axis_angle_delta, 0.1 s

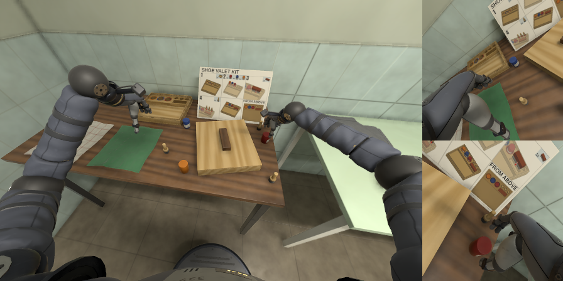R 692 -263 84, 0 0 -100, 100 0 0, 64, tips 15 7 124, 24 86 125, 6 86 125, -10 40 66, -21 39 59. L 542 295 247, 0 0 -100, -100 0 0, 96, tips 15 12 123, 21 -106 124, 4 -106 125, -13 -107 122, -28 -104 102. Base. Head 4 47. Camera 130 5 591, 68 4 -73, 6 -100 0

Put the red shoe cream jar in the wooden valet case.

right position: 0.0 -0.1 -2.5; gripper: 5.5; thumb: 0.0 0.4 0.0; index: 0.0 -0.5 0.0; middle: 0.0 -0.5 0.0; ring: 0.0 0.0 0.0; little: -0.1 0.0 0.0
left position: 0.0 0.0 0.0
